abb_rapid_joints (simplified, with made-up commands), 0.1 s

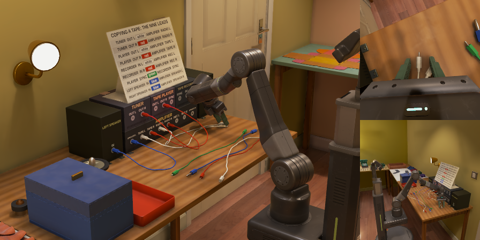R joints 13 40 75 -32 71 108, 558 -282 819, -16 -47 -87, -95 31 1, 44. Torso joints 242. Base. Camera -776 1727 1738, 58 -74 -35, -79 -62 -1
MoveAbsJ [12.6,40.3,75.3,-31.8,71.0,107.6], v10, fine, tool0;
g_MoveTo 44.3;
Set_torso [242.3];
Set_base [0.0,0.0,0.0];

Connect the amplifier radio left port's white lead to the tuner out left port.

MoveAbsJ [12.6,40.5,75.0,-31.6,71.0,108.7], v20, fine, tool0;
Set_base [0.2,0.0,0.0];
